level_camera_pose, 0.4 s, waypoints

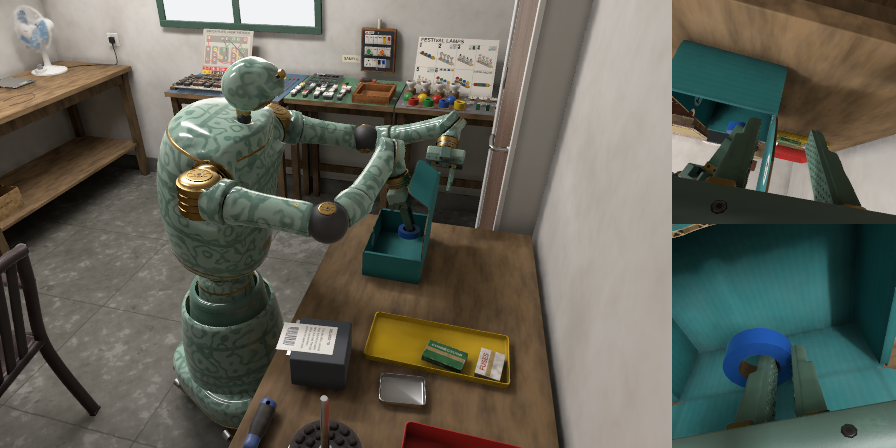R 199 699 1110, 31 94 -11, 29 2 96, 14. L 306 669 1266, -23 66 -71, 96 3 -28, 40. Base. Camera 794, 0 53 85, 100 0 0
R550675527531594489529502596014 L576667566477566429596503472040 B500500500

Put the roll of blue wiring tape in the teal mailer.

R555692527532594490528501596012
